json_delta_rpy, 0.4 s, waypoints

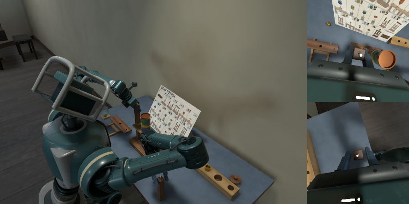R 284 -237 136, -6 -50 -86, -100 9 2, 44. L 431 169 262, 50 1 -87, 1 -100 0, 26. Base. Camera -98 -717 924, 51 69 -51, 80 -60 -3

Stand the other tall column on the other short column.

{"right": {"position": {"x": -0.5, "y": 0.1, "z": -22.9}, "rotation": {"roll": 0.1, "pitch": -0.1, "yaw": 0.1}}, "left": {"position": {"x": -0.7, "y": 0.0, "z": -8.3}, "rotation": {"roll": -0.1, "pitch": 0.1, "yaw": 0.0}, "grip": 0.00}, "base": {"forward": -0.2, "left": -0.1, "turn_left": 0.0}}
